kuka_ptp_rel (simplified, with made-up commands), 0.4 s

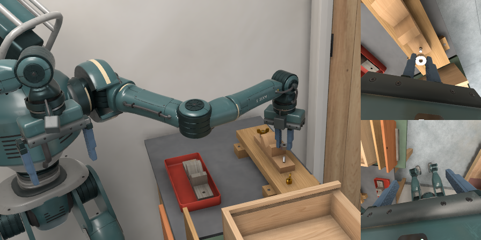R joints 131 15 -100 83 -52 97 -113, 416 -26 427, 0 0 -100, 0 -100 0, 110. L joints 83 18 88 72 98 92 24, 358 645 155, 0 0 -100, 92 39 0, 23. Torso joints 377. Base. Camera 1158 -198 882, -75 46 -47, 56 82 -11

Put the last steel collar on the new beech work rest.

L: PTP_REL {A1 -0.65, A2 0.01, A3 0.72, A4 0.12, A5 0.51, A6 -0.69, A7 0.04}
L: GRIP(0.0)
